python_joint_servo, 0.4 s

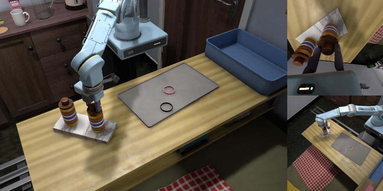R joints 33 64 -13 40 -15 92 -3, 626 -420 150, 1 0 -100, 91 41 1, 38. Torso joints 542. Base. Camera 1245 -585 775, -64 37 -68, 51 86 -2
arm.servo_j([0.571, 1.112, -0.227, 0.703, -0.260, 1.597, -0.050])
arm.gripper.move(0.038)
torso.move(0.542)
base.move(0.000, 0.000, 0.000)

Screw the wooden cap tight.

arm.servo_j([0.621, 1.032, -0.041, 0.863, -0.387, 1.475, -0.855])
